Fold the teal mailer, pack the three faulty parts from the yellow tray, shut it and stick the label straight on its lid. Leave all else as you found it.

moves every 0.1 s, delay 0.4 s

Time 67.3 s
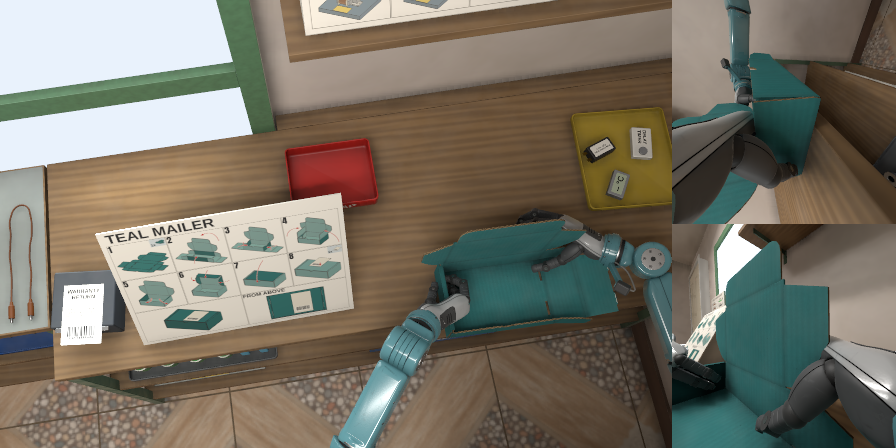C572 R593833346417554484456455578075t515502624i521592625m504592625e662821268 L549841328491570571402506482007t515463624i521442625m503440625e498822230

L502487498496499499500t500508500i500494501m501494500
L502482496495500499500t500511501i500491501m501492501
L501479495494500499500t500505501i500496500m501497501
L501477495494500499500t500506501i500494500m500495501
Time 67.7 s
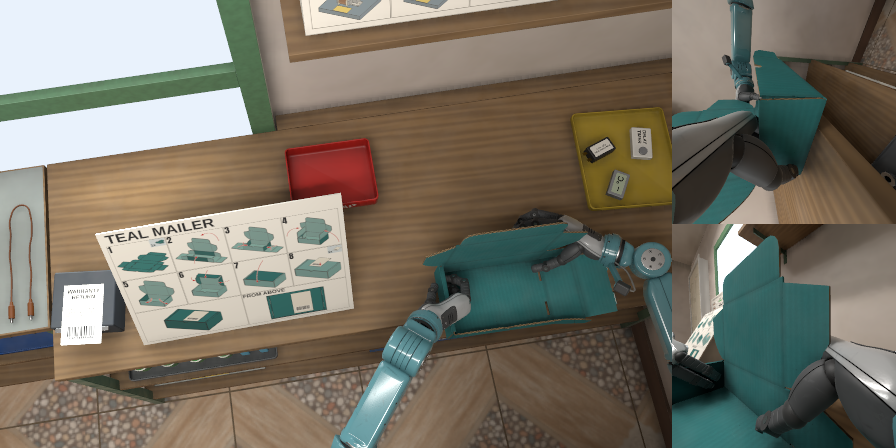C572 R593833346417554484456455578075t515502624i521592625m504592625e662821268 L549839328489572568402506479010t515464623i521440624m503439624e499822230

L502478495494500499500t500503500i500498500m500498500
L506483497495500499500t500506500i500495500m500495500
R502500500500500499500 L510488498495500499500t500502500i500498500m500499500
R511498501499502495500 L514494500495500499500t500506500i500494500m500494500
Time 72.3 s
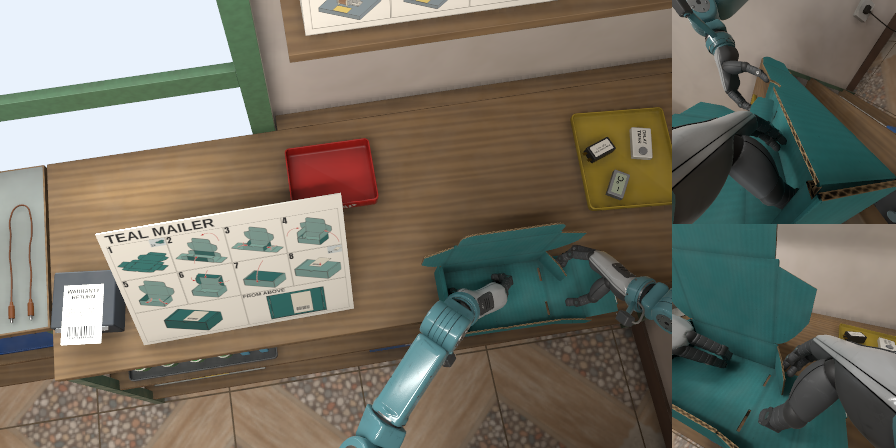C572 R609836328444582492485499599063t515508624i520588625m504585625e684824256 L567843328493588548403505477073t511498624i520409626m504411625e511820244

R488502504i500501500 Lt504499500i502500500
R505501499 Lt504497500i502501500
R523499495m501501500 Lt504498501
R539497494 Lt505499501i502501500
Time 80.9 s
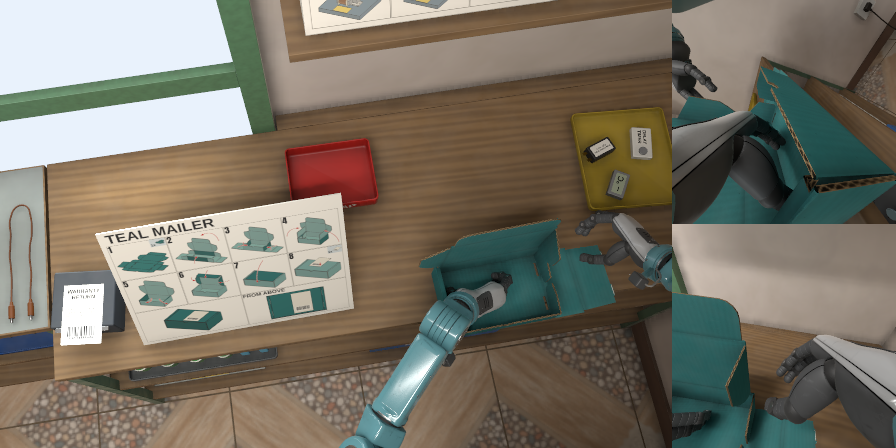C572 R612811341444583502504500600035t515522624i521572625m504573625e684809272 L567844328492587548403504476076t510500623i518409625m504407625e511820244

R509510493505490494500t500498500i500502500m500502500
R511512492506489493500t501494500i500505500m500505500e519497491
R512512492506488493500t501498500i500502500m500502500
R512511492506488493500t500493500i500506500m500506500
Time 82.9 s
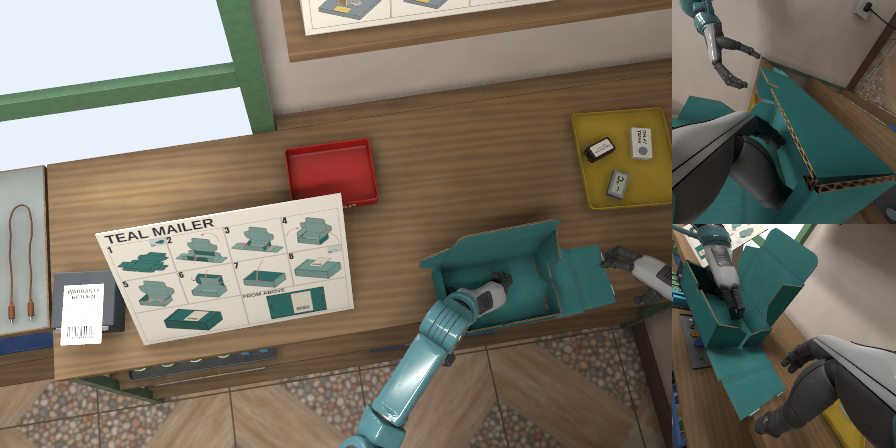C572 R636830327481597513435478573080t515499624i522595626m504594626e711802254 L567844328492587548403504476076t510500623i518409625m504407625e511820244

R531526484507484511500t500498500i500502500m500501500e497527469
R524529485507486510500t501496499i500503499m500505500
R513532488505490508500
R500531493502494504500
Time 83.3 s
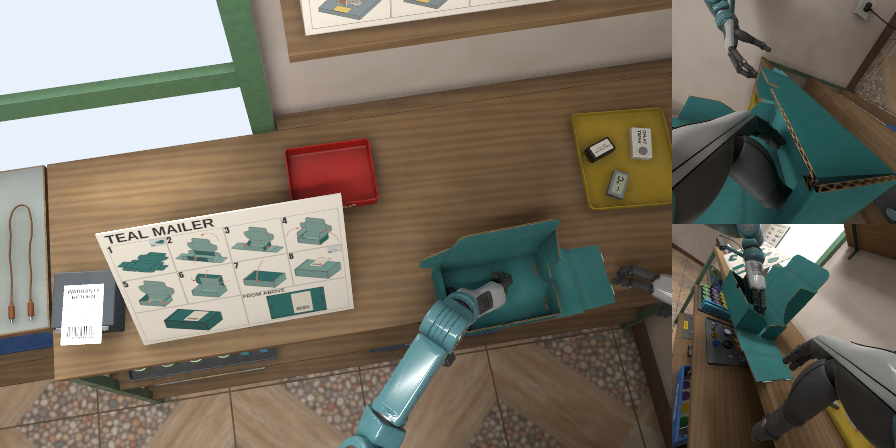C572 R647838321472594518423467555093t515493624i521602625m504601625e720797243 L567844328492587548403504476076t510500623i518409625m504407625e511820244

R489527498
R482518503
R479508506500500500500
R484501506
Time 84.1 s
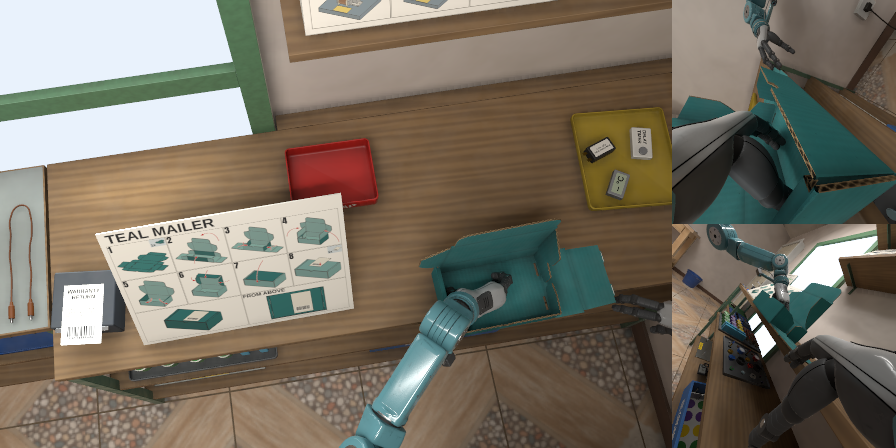C572 R651857315454586520420450534096t516488623i521605624m504606626e712815234 L567844328492587548403504476076t510500623i518409625m504407625e511820244

R480468506m501510498
R475468506499500498500i500501500m501510498
R472470506499501497500m501509498
R471471507499501496500
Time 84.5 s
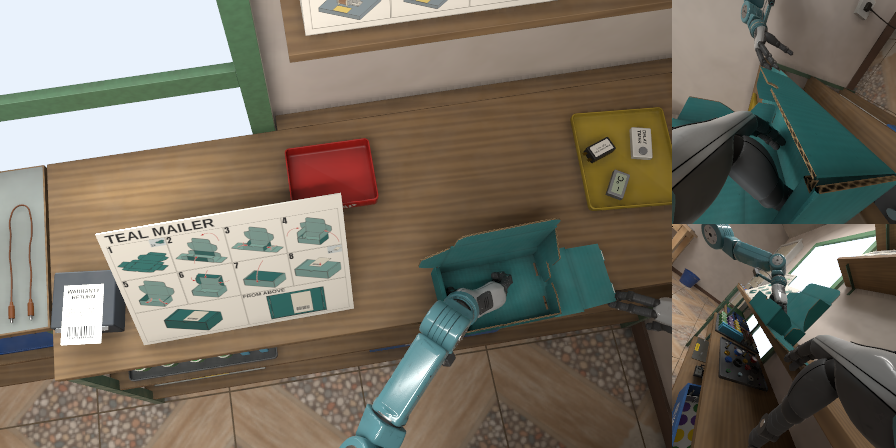C572 R648853317453586521421449534096t516488623i521605624m503600626e712814235 L567844328492587548403504476077t510501623i517410625m504407625e511820244

R471471507499500496500
R470472511501495493500i501502499m500498501
R469475517503489489500i501502499m500495501
R469480519504487487500t500503501i501500500m500494501
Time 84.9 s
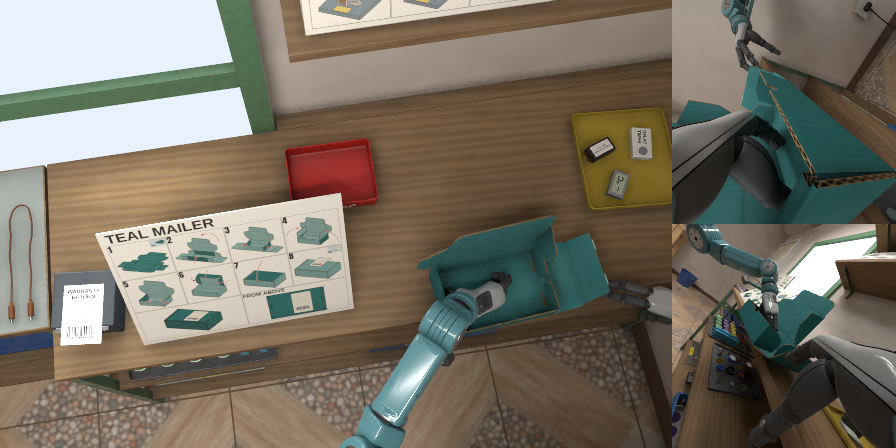C572 R640841319455587521421450535096t516488623i521606624m504608625e714808241 L567844328492587548403505476078t510501623i517409625m504407625e510820244

R470485515505489487500t500507502i500498501m500494501
R471491510506493490500t500517504i500492502m500493502
R473496508506495492500t500531503i499482502m500487501
R475501507506497493500t500529502i499482501m500488500
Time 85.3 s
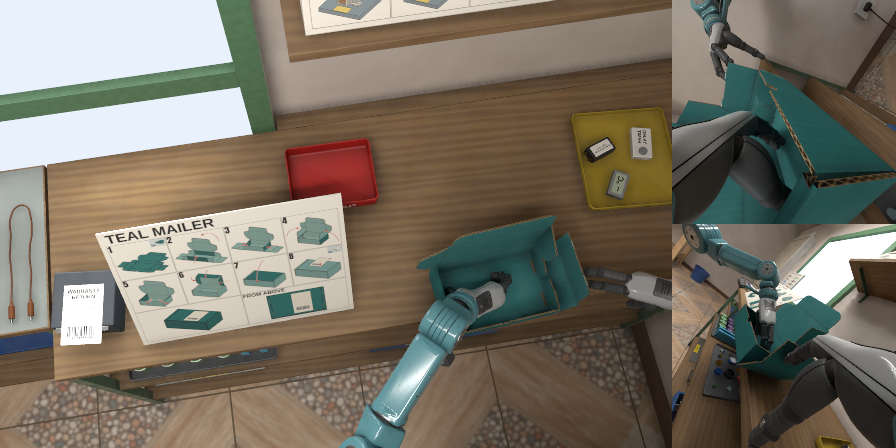C572 R627828324463591519413459529096t516488623i521601626m505609625e709805255 L567844328492587548403505476078t510501623i517409625m504407625e510820244

R475506505505498493500t501529499i500484499m500488499
R476510503505498494500t501512497i500494498
R480511503505498494500t499479498i501514498m500504500
R485512503505499495500t499492498i501499498m500484500
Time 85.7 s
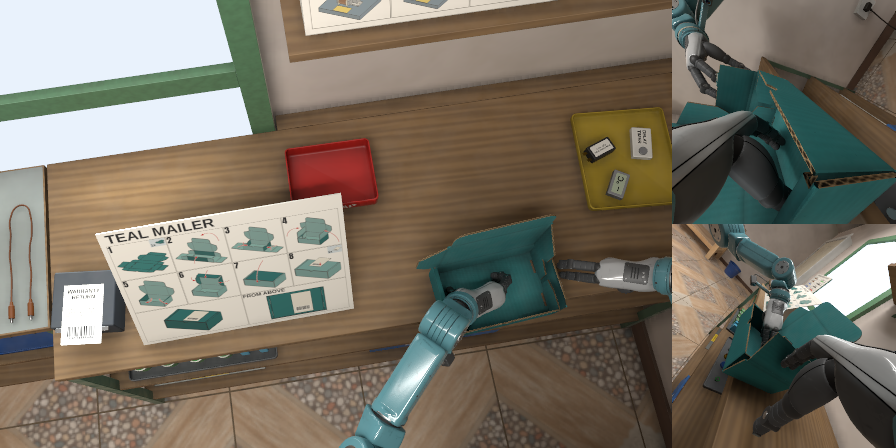C572 R615823329476594523405472515076t516504627i520589628m505600626e698803268 L567844328492587548403504476078t510501623i517409625m504407625e510820244

R487514503504499495500t499495499i501504499m500483500
R488516504504500495500t500501498i501506499m500490499
R491516504505500495500t500498499i501511500m500503499
R494516504505500496500t500494500i501512500m500508500
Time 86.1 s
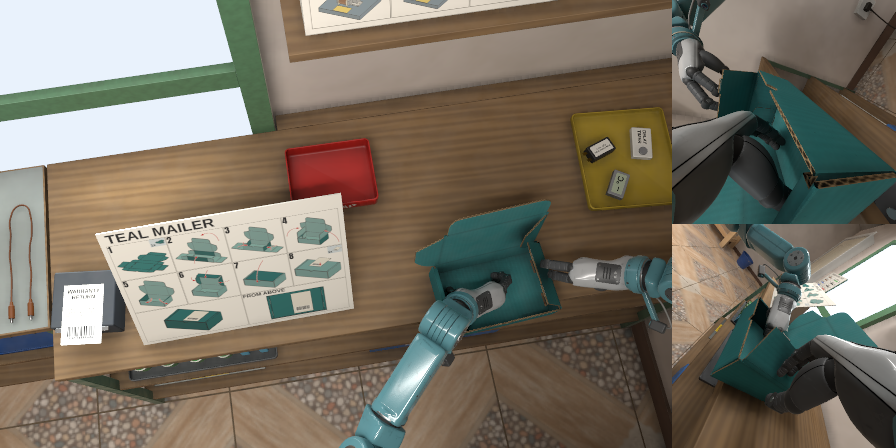C572 R607825330482594529403479511036t517528626i520573627m504586625e690804273 L567844328492587548403505476078t510501623i517409625m504407625e510820244

R496515504505500497500i501509500m500507500
R498515505505500498500t500495500i501508500m500505500
R500515505506499499500t500499500i500500501m500502501
R502514505506498499500t500499500i499497501m500501501
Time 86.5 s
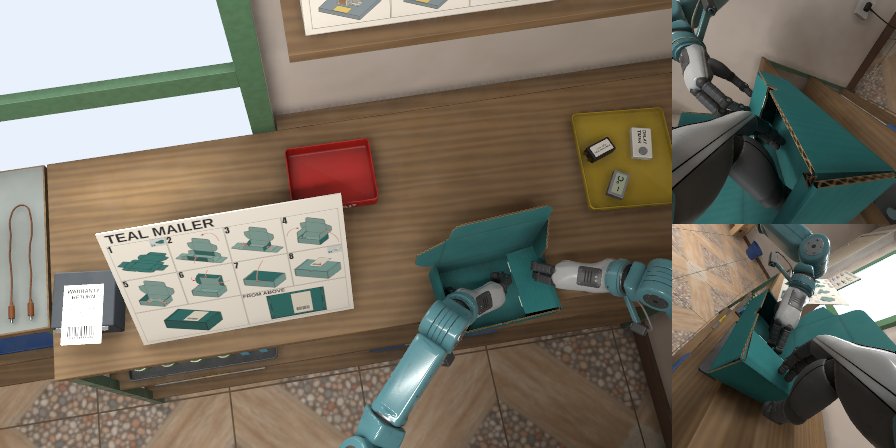C572 R602829332489593535402485508043t515517624i521576625m504574625e686805274 L567844328492587548403505476078t510501623i517409625m504407625e510820244

R502512505506498498500t500501500i499498501m500501501
R501510505507497497500t500506500i499497500m500498500
R501508505507496497500t500508499i500495500
R501506505507495496500m500497499
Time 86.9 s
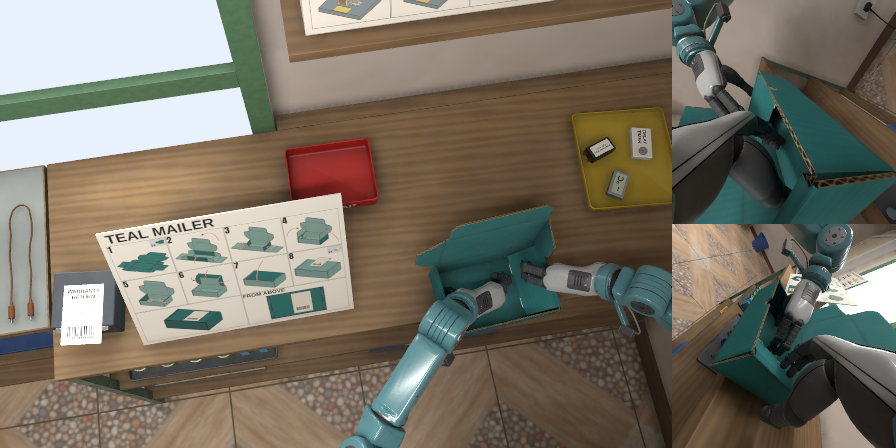C572 R600834334491590544401488506060t515512624i522588625m504584625e685807273 L567844328492587548403505476078t510501623i517409625m504407625e510820244

R501505504507495495500t500505499i500495500m500497499
R500505504507495495500t500503500i500495500m500497500
R499505504506496496500t500503500i500495500m500497500
R499505504506496496500t500503500i500495500m500497500
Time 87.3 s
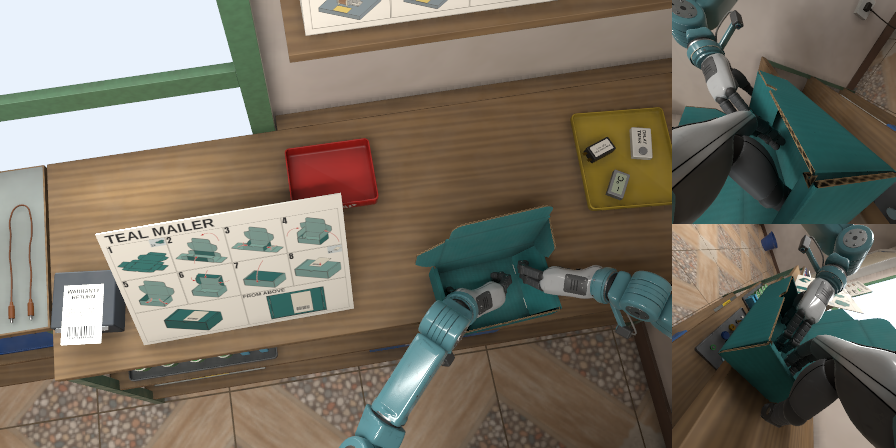C572 R600837335492586551401490501056t515514625i521586626m504584626e685808272 L567844328492587548403505476078t510501623i517409625m504407625e511820244

R499505503505497496500t500503500i500495500m500497500
R499505503505498496500t500503500i500495500m500497500
R498505503504498496500t500503500i500495500m500497500
R498505502503499497500t500503500
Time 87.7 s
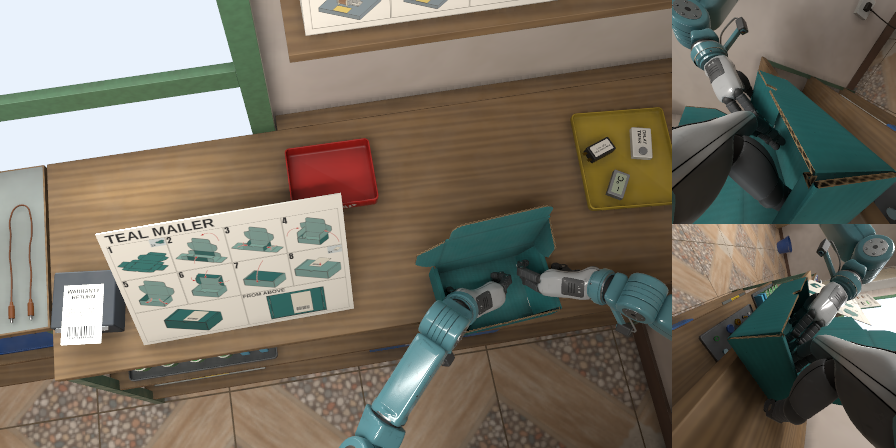C572 R600838337493580560400497492045t515521624i521582625m504580625e685808272 L567844328492587548403505476078t510501623i517409625m504407625e511820244

R499505502502499497500t500503500i500495500m500497500
R499505502t500503500
R499503502501500499500t500503500i500495500m500497500
Rt500504499i500495499m500497500
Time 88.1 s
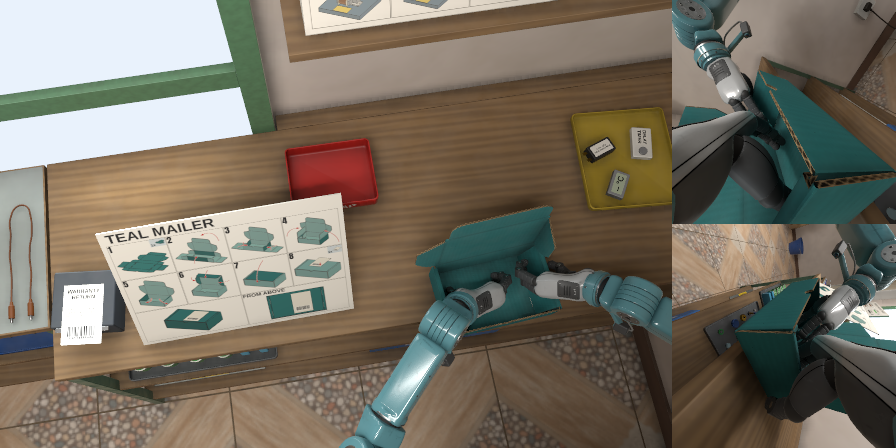C572 R599840338495576565401503488038t515524624i521579626m504577625e684808273 L567844328492587548403505476078t510501623i517409625m504407625e511820244

Rt500505499i500494499m500497500
Rt500506499i500493499m500496500
Rt500505499i500493499m500496499
R502502502t500505499i500492499m500496499
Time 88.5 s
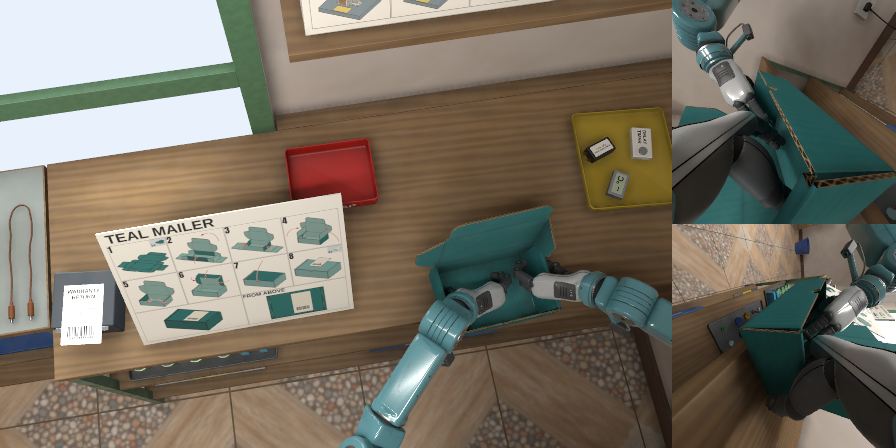C572 R599841338496574567401506488032t516528624i521576626m504574625e683809273 L567844328492587548403505476078t510501623i517409625m504407625e511820244

R502503502t500506499i500491499m500496499
R502503502500500502500t501506498i500490498m500496499
R503502502499500505500t501507498i500490498m500495499
R504502502498500508500t501509497i500489498m500495499
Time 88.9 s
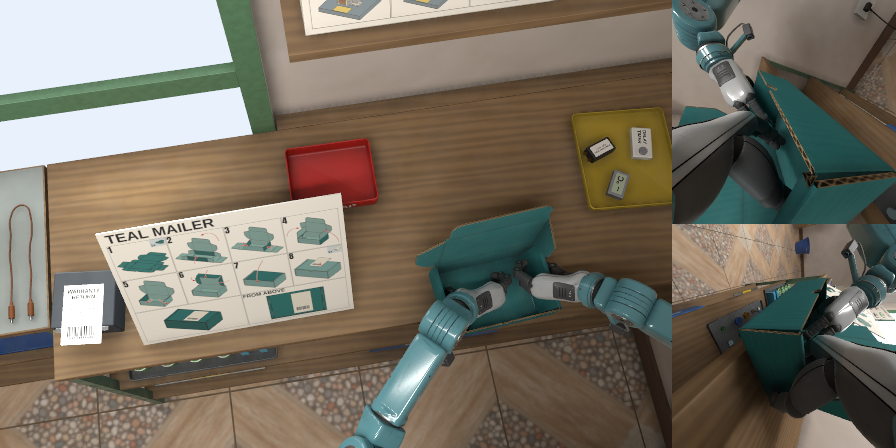C572 R598841338496574567401506488025t516533623i521574625m504571625e683809273 L567844328492587548403504476078t510501623i517409625m504407625e511820244

R504501502498500509500t501509497m500494499
R505501502498500508500t502510497i500488497
R505500503498501508500t502511497i500487497m500493498
R504500503498501509500t502512497m500492498
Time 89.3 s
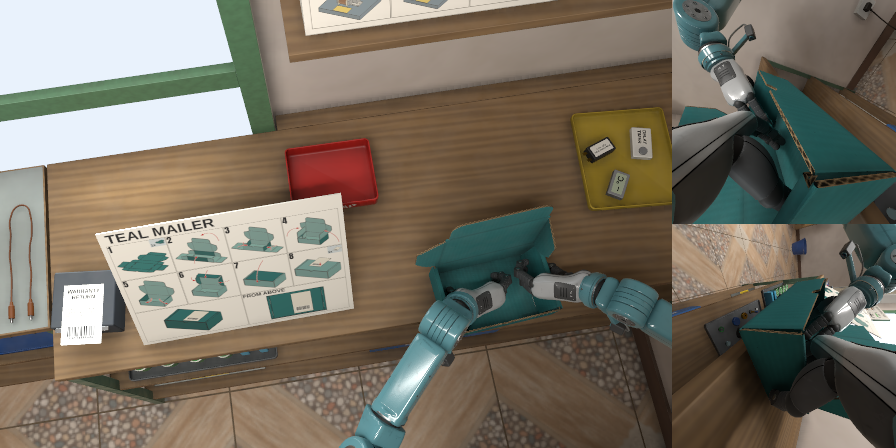C572 R598841338493574567401503487021t516535622i521572625m504570625e684809272 L567844328492587548403504476078t510501623i517409625m504407625e511820244

R504499503499501509500t502512496i499486497m500491497
R504499503499500508500t502513495
R503499503499500507500t503514494i499486496m500490496
R503499503499501505500i499485496
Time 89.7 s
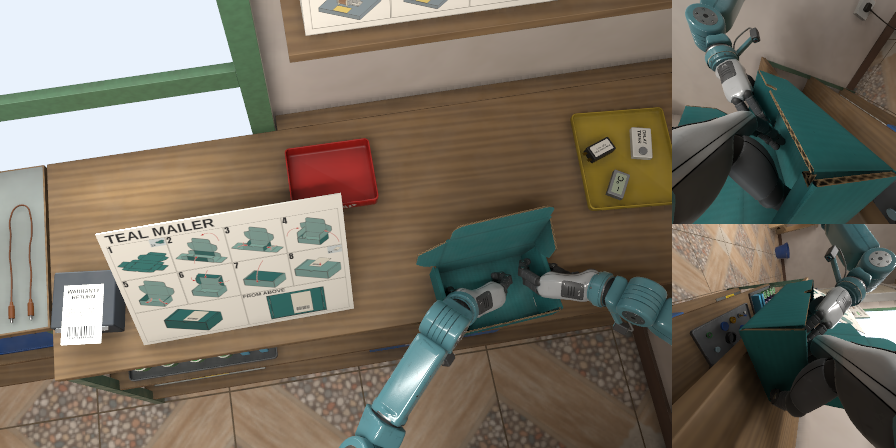C572 R599841338485574565401492487020t515536622i521571625m504570625e687810270 L567844328492587548403505476077t510500623i517408625m504407625e511820244

Rt503515494m500489496
hold
Rt504518493i499484495m500488496
hold
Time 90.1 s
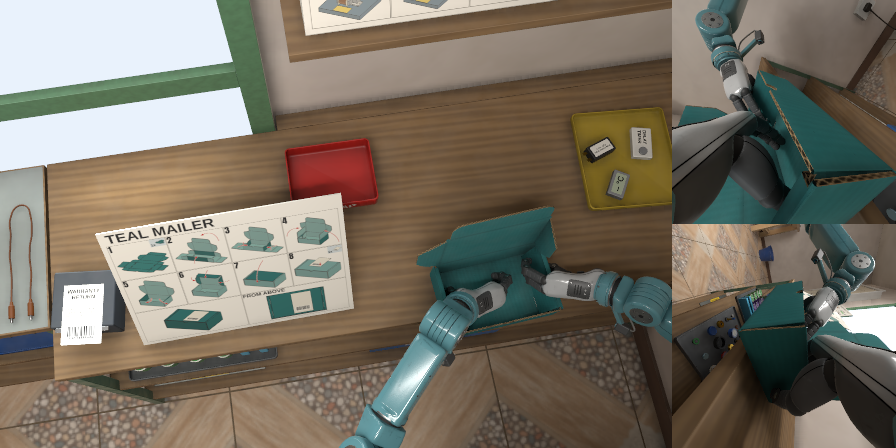C572 R599841338476573563403479487018t515537622i521570625m504570626e689811268 L567844328492587548403504476077t510500623i517408625m504407625e511820244

Rt504519492i499485495m501488496
Rt503520491
Rt503521491i499487496m501489496
Rt503521491m500490497
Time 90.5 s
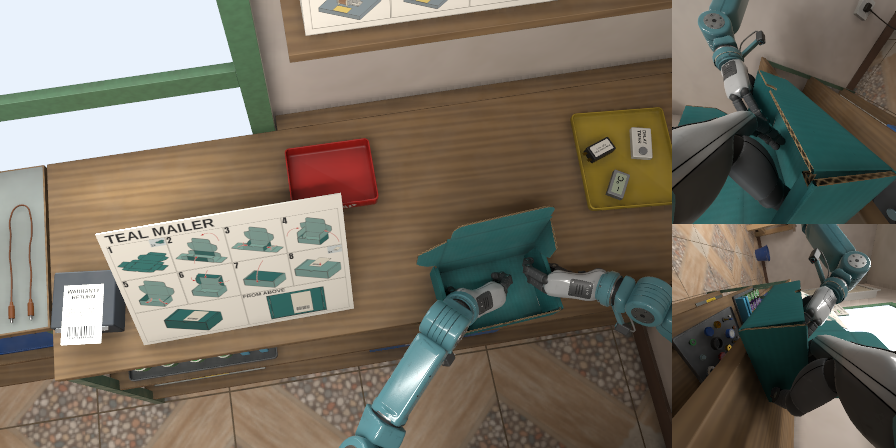C572 R600841338475573563403477488014t515538622i521566625m504568625e690811267 L567844328492587548403504476077t510500623i517408625m504407625e511820244

Rt503522490i500489496m500489496
R500501501500500500500t503524488i500487495m500488495
Rt503525488i499486495m500487495
Rt503526487
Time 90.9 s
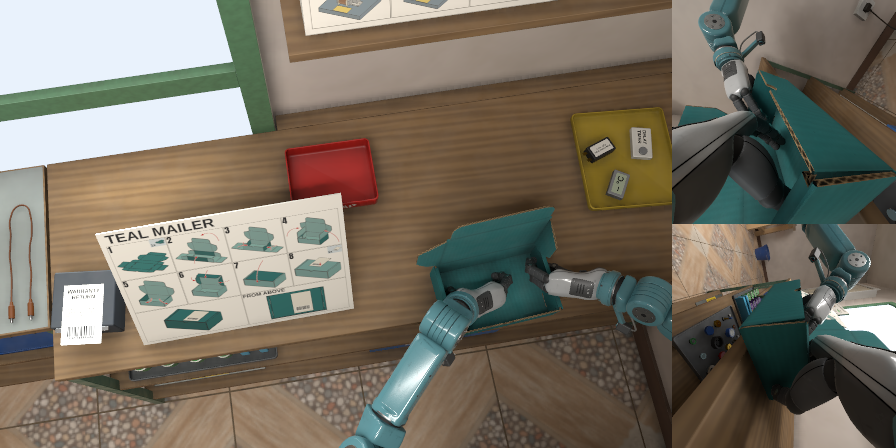C572 R600841339475573563403477488006t517541621i521560623m505564624e690811267 L567844328492587548403505476077t510500623i518408625m504407625e511820244

Rt504527486i499485494m500486494
hold
R499499501500500499500
R498498501501500498500
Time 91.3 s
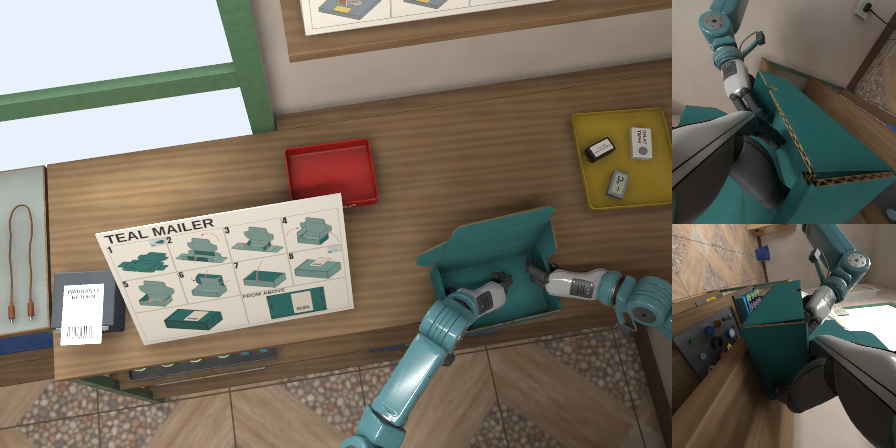C572 R600841338475573563403477488005t516542622i520559624m504563625e690811267 L567844328492587548403504476077t510500623i517408625m504407625e511820244

R498498501502499497500t503525487i499486494
R498498501503499495500t502519491i499490496m500490496
R498497501503499494500t501507498i500497499m500497499
R498497501503499494500t499500500i500501500m500501500
R499497501503499495500t499499500i500501500m500502500
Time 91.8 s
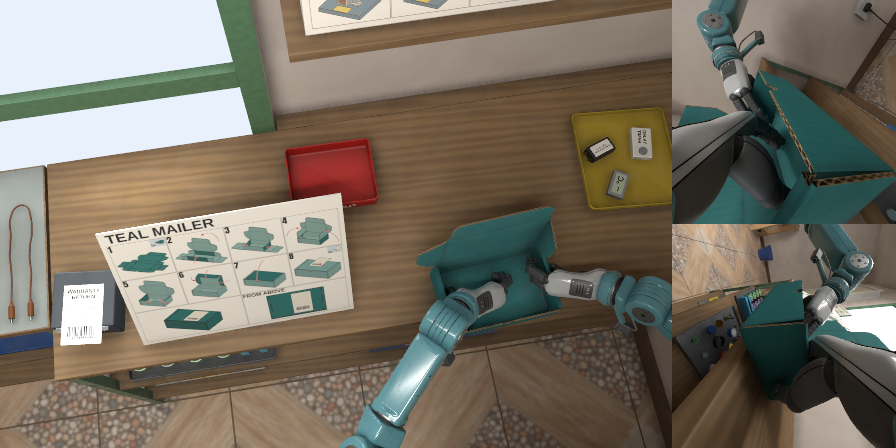C572 R600841338477573564403480487005t516542622i521559624m504563625e690811268 L567844328492587548403504476077t510500623i517408625m504407625e511820244

R498499500502499494500t499502499i500499500m500501500
R495504499501499488500t500501499i500499500m500501500
R493507499500500484500m500499500
R493507499t500503499m500498500
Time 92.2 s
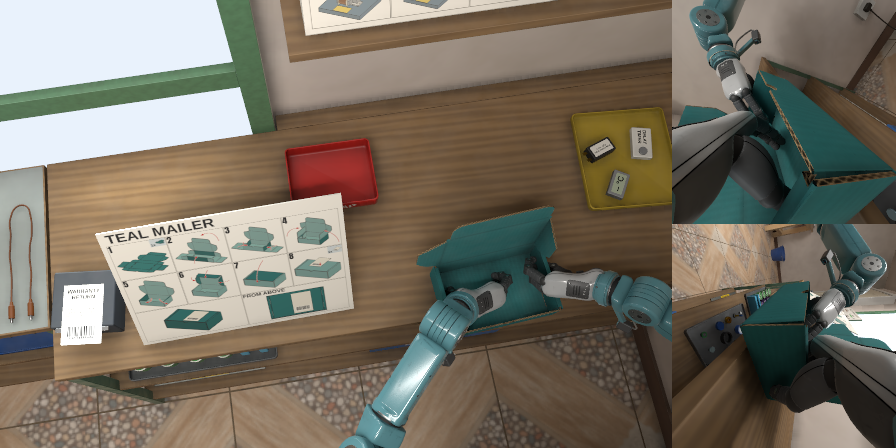C572 R600840339481572567402489485008t517539623i521560624m504563625e689810269 L567844328492587548403504476077t510500623i517408625m504407625e511820244

Rt499496501i500501501
R498504499498500503500t500500501i500502501m500499500
R500503500497500507500t501510497i499496499m500498499
R502502501497500508500t503523491i499488495m500494497
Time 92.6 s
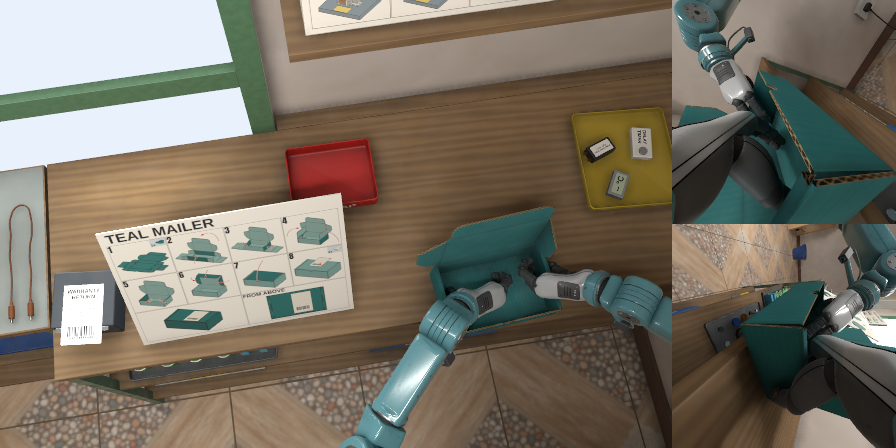C572 R599841338493573568401505484011t516536623i521560624m504564625e685808272 L567844328492587548403504476077t510500623i517408625m504407625e511820244

R502501501498500508500t504527489i499486494m500493497
R500500500498499509500t504528487i500486494m500493497
R500499500498499509500t505530485i499485493m501493497
R500499500498500509500t505531485i499483493m501492497
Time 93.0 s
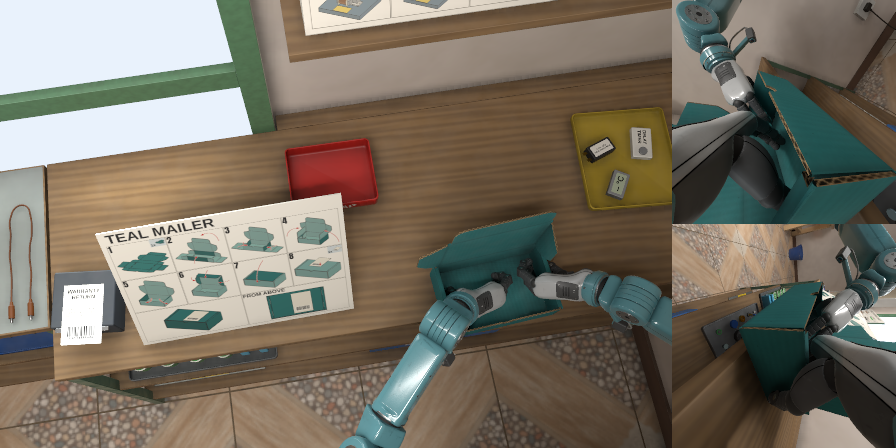C572 R599841338489574566401500484011t515534624i521559624m504561625e685809272 L567844328492587548403504476077t510500623i517408625m504407625e511820244

R500498500498500509500
R500498501498500508500m500491496
R499498501498500506500i500482492
Ri500482491m500490495
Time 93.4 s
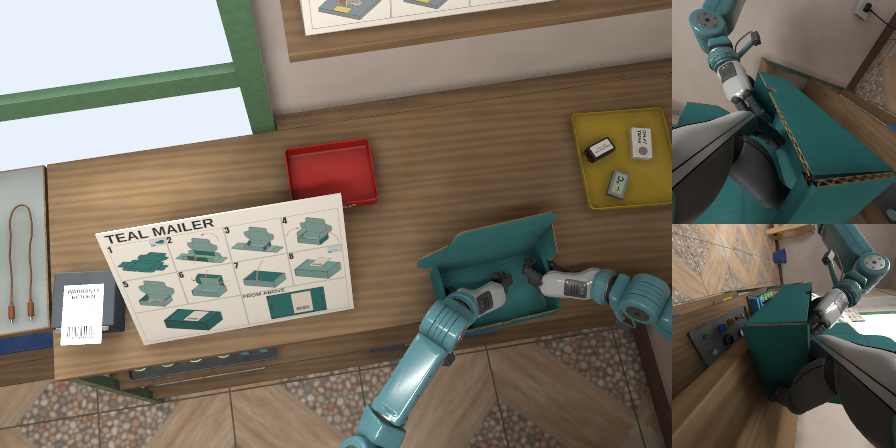C572 R599841339480574564402487484004t514539623i520556623m504559623e688809270 L567844328492587548403505476077t510500623i517408625m504407625e511820244

R499498501500500502500
hold
R499499500t505531484i491486492
Rt505528486i491487493
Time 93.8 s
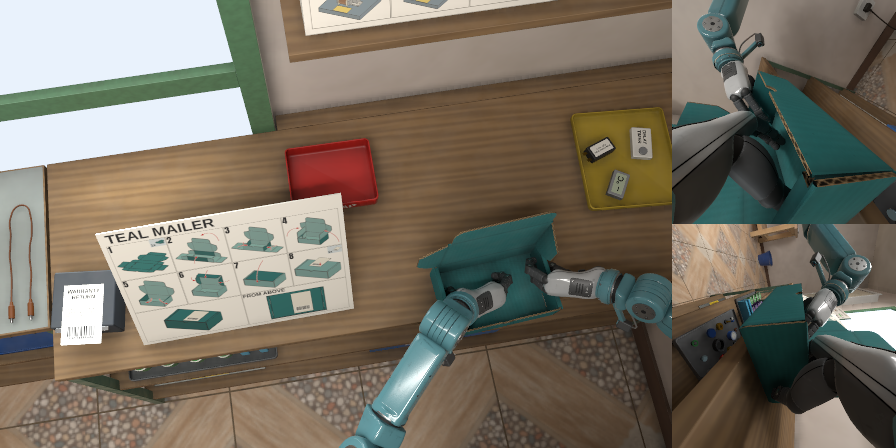C572 R600841339473574562404478485004t514539623i523556624m505560624e689810268 L567844328492587548403505476077t510500623i518408625m504407625e511820244

R499500500502499497500t505523490i493489495m500492497
R498501500505499495500t506518492i498491496m500494497
R498504500508499492500t506516494i499493497m500495498
R498506499511499490500t505514495i499494498
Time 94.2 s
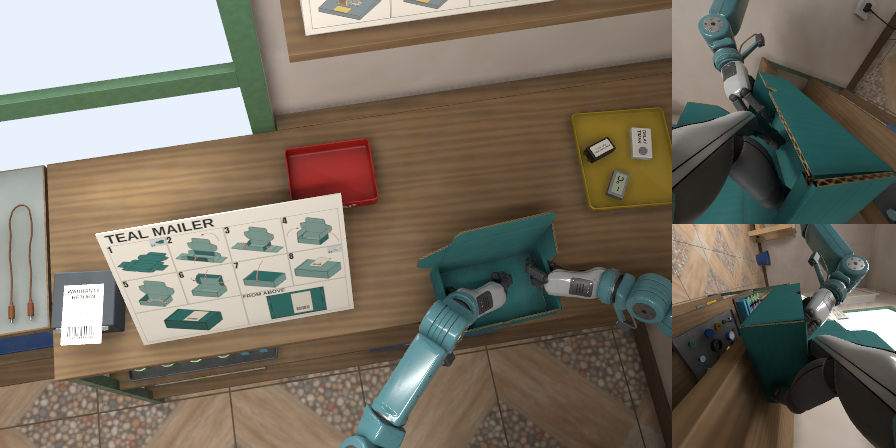C572 R600841338473573562404477485004t514539623i524555623m505560624e690810268 L567844328492587548403505476077t510500623i517408625m504407625e511820244

R498507499512500493500t504512496i499494498m500496498
R499508499511500498500t504512496i499495498
R499509499511500501500t504511496m500498499
R500510499512500502500i500496498
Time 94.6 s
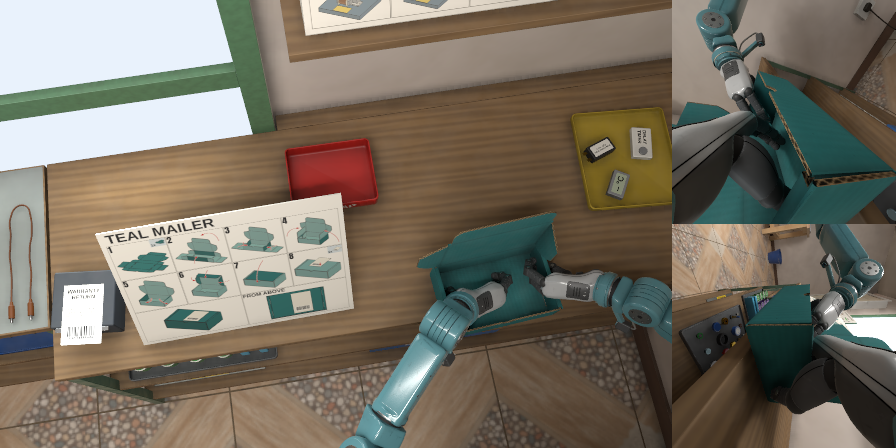C572 R600841338478570568402487482005t515538623i521556624m504559624e689810268 L567844328492587548403505476077t510500623i517408625m504407625e511820244

R500512498511500502500t500511496i500497499m500499500
R501514498509499501500
R501515498507499500500
hold
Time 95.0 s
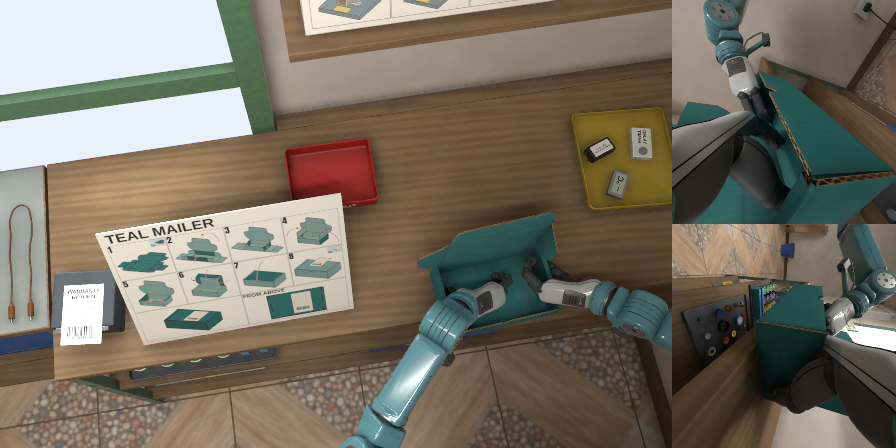C572 R599841339480560578402492481006t517537623i520556624m504559624e689813266 L567844328492587548403505476077t510500623i517408625m504407625e511820244

Rt498511496
hold
R501515498507499501500
hold
